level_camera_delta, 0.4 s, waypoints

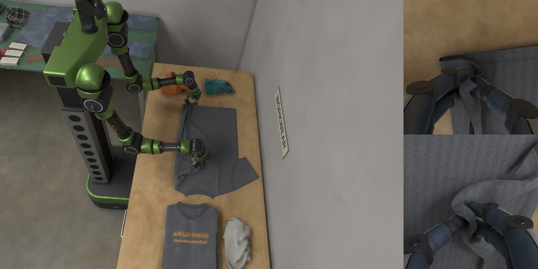R 129 1567 857, -20 98 1, -94 -19 -28, 0, tips 0 -9 145, 12 4 147, -12 4 147. L 79 1589 1344, -20 98 0, 94 20 -27, 0, tips 0 6 146, 12 -6 148, -12 -7 147. Base. Camera 2432, 8 82 57, 99 -10 0

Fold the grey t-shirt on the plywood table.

R528524499500499505500t500529483i500475486m500478488 L512510500500500504500t500471481i500524487m500524487 B500500500
